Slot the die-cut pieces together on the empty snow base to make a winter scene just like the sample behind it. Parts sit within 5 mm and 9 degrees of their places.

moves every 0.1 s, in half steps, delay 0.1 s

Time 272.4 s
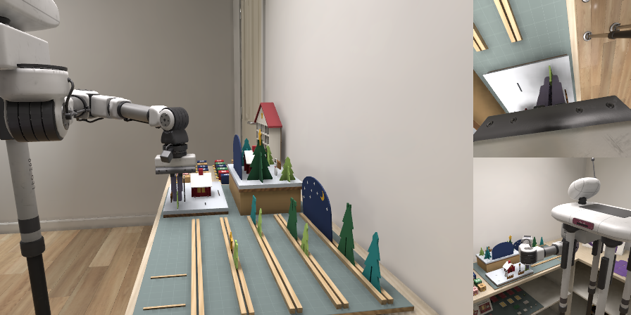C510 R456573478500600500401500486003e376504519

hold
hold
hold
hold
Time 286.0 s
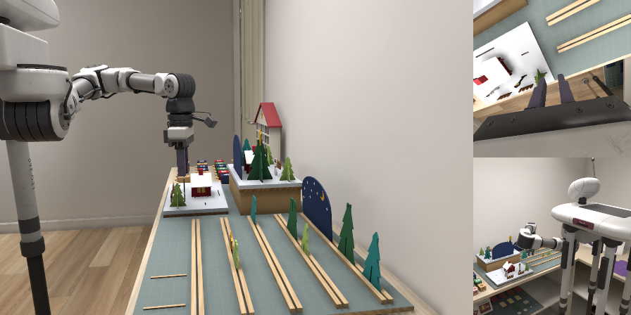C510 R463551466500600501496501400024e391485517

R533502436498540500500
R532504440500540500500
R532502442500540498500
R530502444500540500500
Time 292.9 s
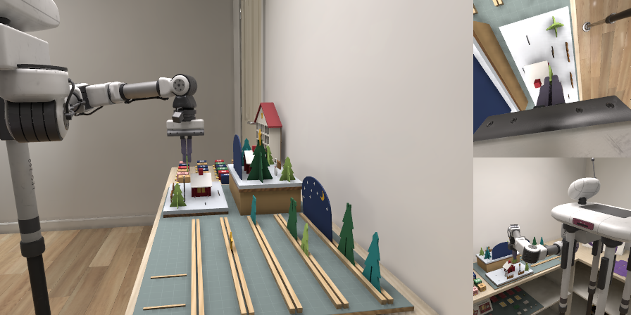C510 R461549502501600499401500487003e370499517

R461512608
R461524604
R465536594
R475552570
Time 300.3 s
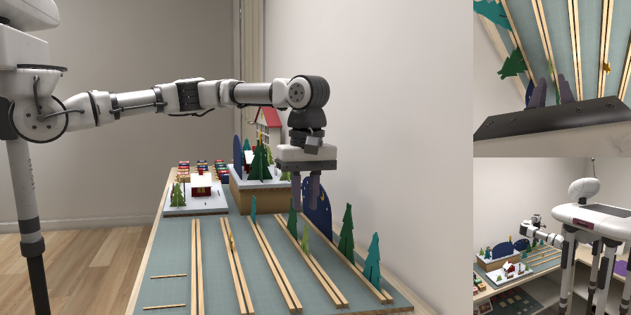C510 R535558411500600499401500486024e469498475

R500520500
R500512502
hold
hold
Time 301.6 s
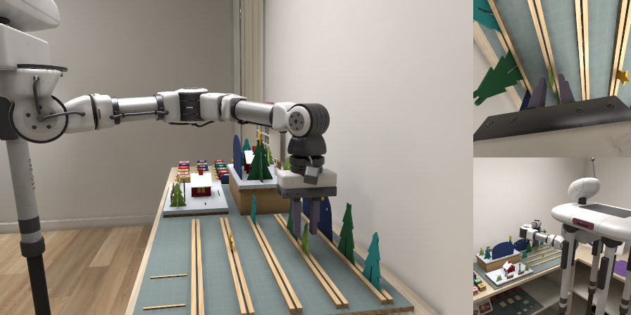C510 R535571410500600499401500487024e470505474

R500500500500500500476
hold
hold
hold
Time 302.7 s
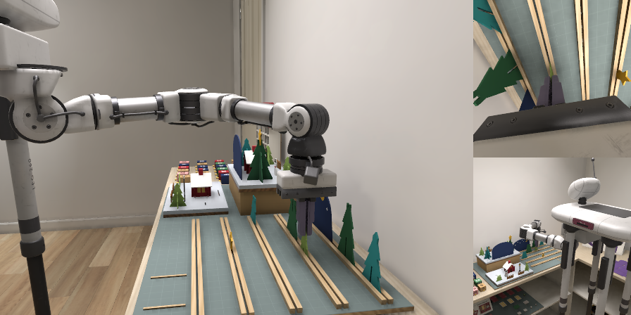C510 R535570410500600499401500487003e470505474

R480434528500494500500
R464436554500488500500e464470550
R451446574500482502500e449476568
R441462586500476502500
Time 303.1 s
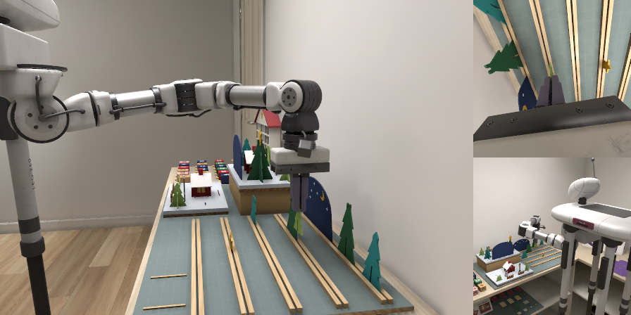C510 R531558416501600499401501483003e466498480

R437472591500472502500
R435480593500468500500
R435484595500466500500
R435486595500464502500
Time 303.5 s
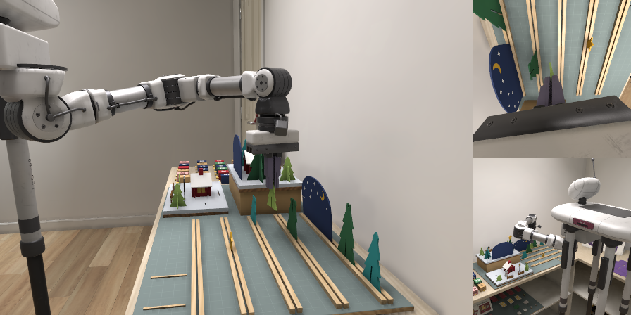C510 R520551432500600499405500467003e451494496

R437488593500464502500
R437488593502462502500
R439488591502462502500
R439488589500460500500
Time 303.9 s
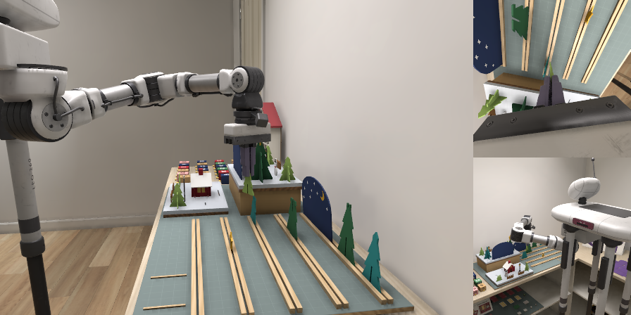C510 R507549451501600499417500445003e433492509

R441488586500460500500
R441488586500460500500
R443488584500462502500
R441490584500462502500
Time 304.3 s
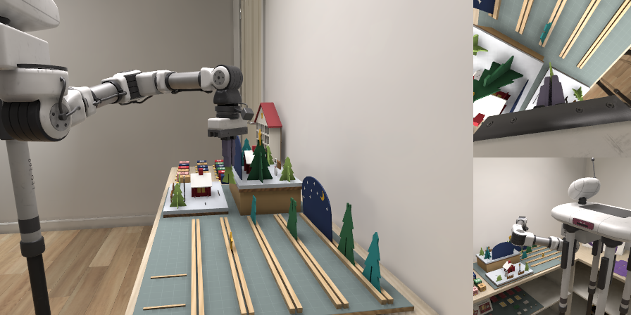C510 R493546472501600500438500421003e413490516

R441490586500462500500
R439488589500460500500e410500507
R439488591500460500500e414502503
R439488591500462500500
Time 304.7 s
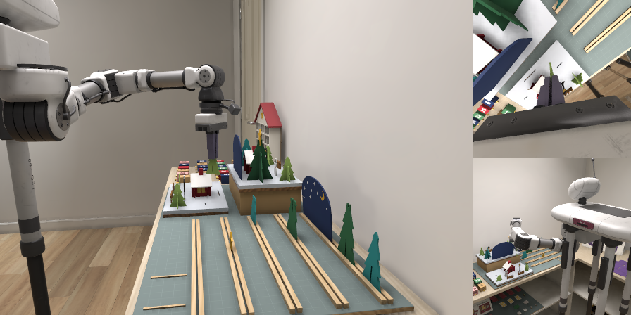C510 R481544489501600500462500407003e394489518

R437488593502464500500
R435488595502464502500
R435488595500466502500
R435490593500470500500
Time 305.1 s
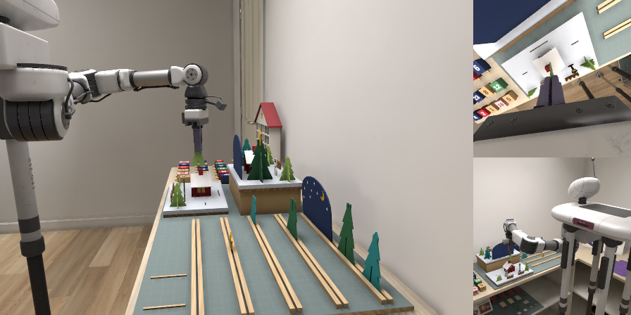C510 R468541508501600500488500401003e377488517

R435494593500472500500
R437502591500476500500
R443514586500482502500
R455532566502490502500
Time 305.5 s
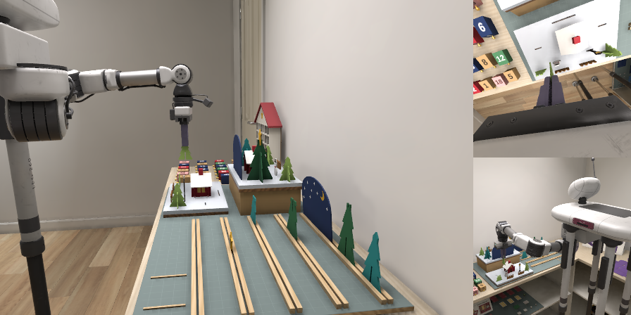C510 R454540527501600499508499400003e365489514

R470546544502496500500
R486546520
R496538508
R500526500
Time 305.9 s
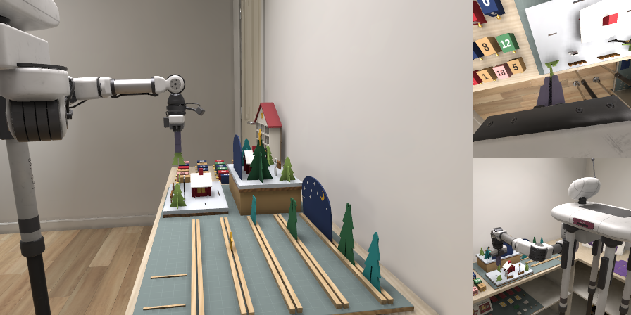C510 R448548538501600500513500401003e360493513

R500516498
R500510500
R500506500
hold
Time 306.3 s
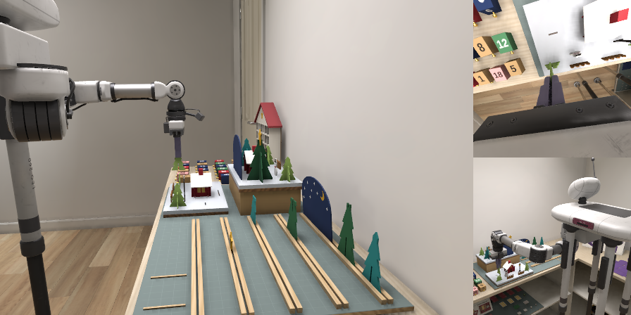C510 R447552538500600500513500401003e360495514

hold
hold
R502502500
R502506500
R504510498
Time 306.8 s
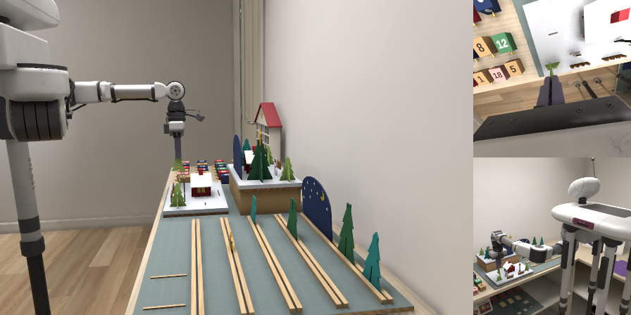C510 R447552538500600500513500401003e360496514

R502510498
R502510500
R500508500
R500508500
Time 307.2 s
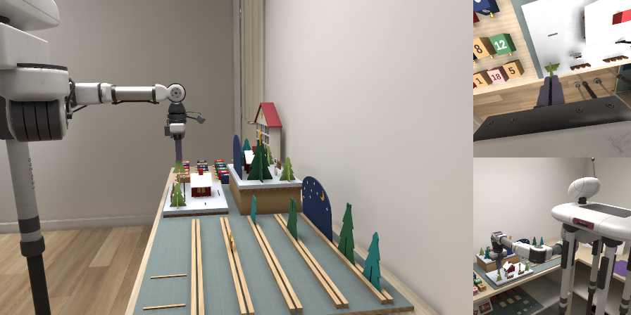C510 R448554538500600500513500401003e360496514

R500506500
R500506500
R500508500
R500512500
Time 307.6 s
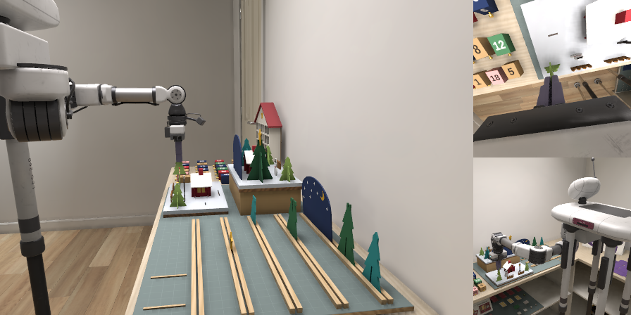C510 R448555538500600500513500401003e360497514

R500512500
R500512500
R500512500
R500512500
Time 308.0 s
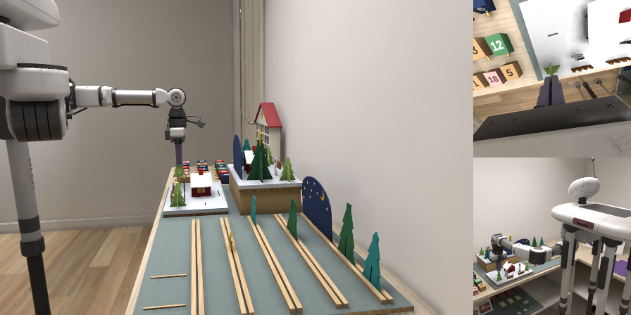C510 R448558538500600500513500401003e360498514

R500512500
R500512500
R500512500
R500512500
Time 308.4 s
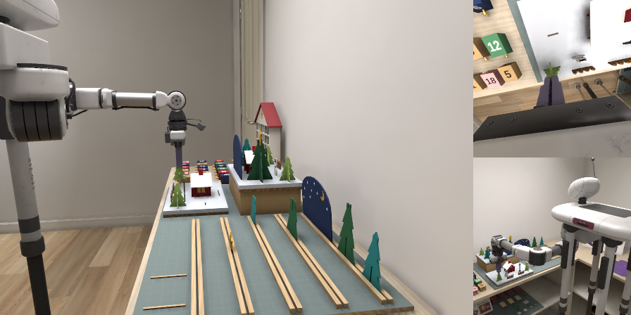C510 R448560538500600500513500401003e360499514

R500512500
R500512500
R500510500
R500510500
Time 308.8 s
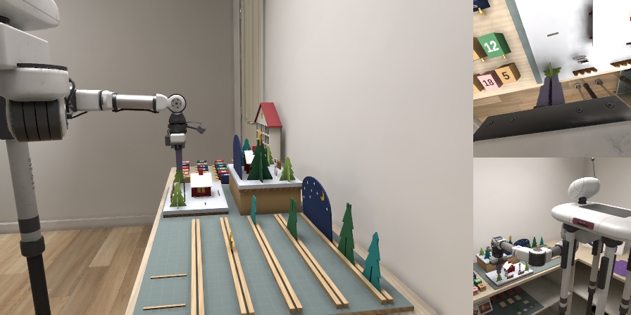C510 R448563538500600500513500401003e360501515

R500512500
R500512500
R500510500
R500506500
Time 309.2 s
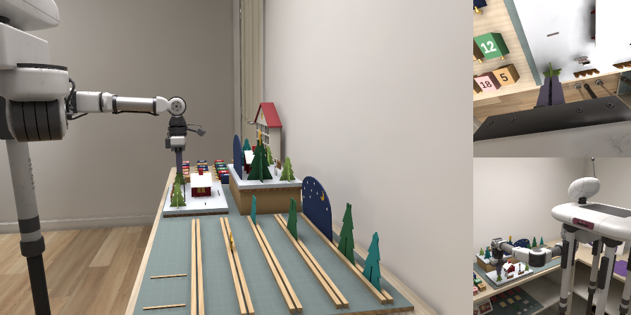C510 R448565538500600500513500401003e360502515

hold
hold
hold
R500502500500500500521
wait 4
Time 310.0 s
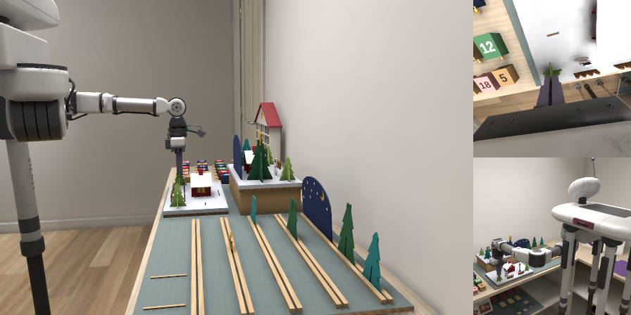C510 R448566538500600500513500401003e360502515

hold
hold
hold
R500484500
R500464500
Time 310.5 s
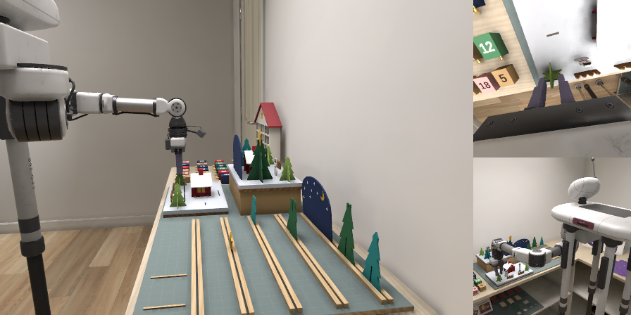C510 R448566538500600500513500401024e360502515

R504446494
R512438486500504500500
R530444462500514500500e520478504
R546458440500524500500
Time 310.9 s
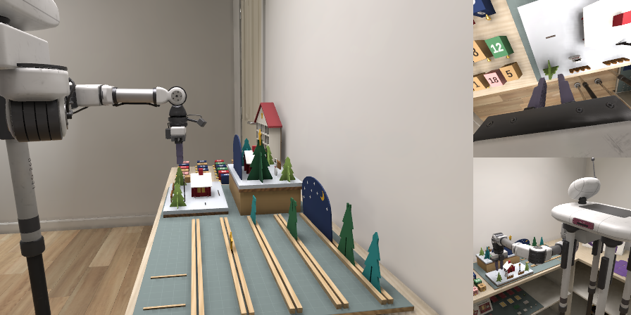C510 R449556536501600500512500401024e361497514

R555474426498532500500
R557486426498536500500
R555494428500540500500
R551498434500540500500
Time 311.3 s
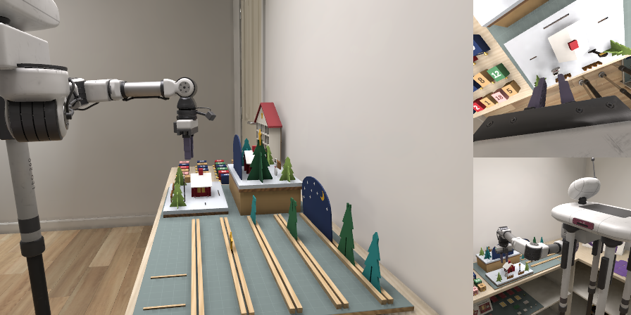C510 R459550523501600500492500400024e368495516

R547498438500538500500
R546498440500538500500
R544498442500540500500
R544498444498540500500
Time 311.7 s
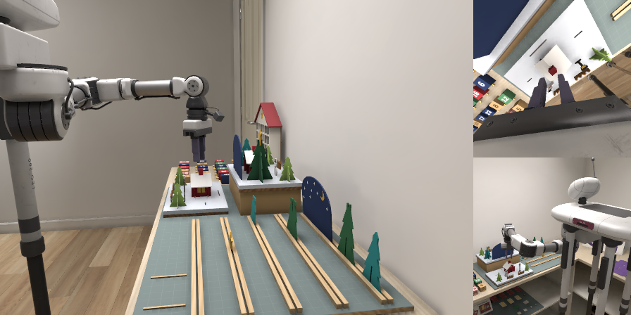C510 R470549508500600500461500408024e379494518

R542498446498538500500
R542498446500538500500
R542498446500538500500
R542498446500538500500
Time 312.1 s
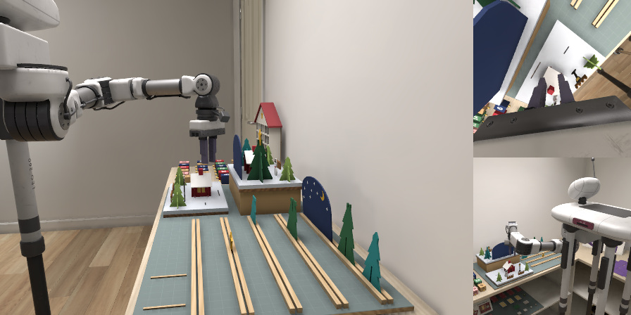C510 R478549498500600500440500420024e390494519

R542498444500538500500
R544498444500540500500
R546498442500540500500
R546500440500538500500
